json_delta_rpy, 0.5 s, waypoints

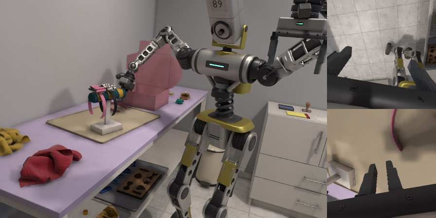R 212 -544 92, 46 7 -88, -81 -37 -45, 19. L 392 396 441, 0 0 -100, 0 -100 0, 110. Base. Camera 1151 605 498, -72 -63 -29, -67 74 9

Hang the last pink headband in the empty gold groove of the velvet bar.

{"right": {"position": {"x": -67.2, "y": -41.0, "z": -23.7}, "rotation": {"roll": -2.2, "pitch": 18.6, "yaw": -27.7}}, "left": {"position": {"x": 0.1, "y": -0.2, "z": 0.2}}, "base": {"forward": 0.0, "left": 0.1, "turn_left": 0.0}}
